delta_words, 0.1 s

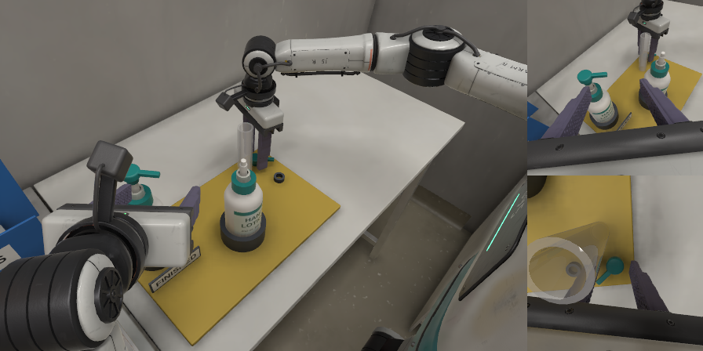R 11 590 607, 0 100 0, -53 0 85, 50. L -122 379 306, 0 57 82, 100 0 0, 83. Base. Camera 627, 4 73 68, 100 -5 0

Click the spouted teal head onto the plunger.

R right 1 down 4 tipaway 0 L right 0 B500500500
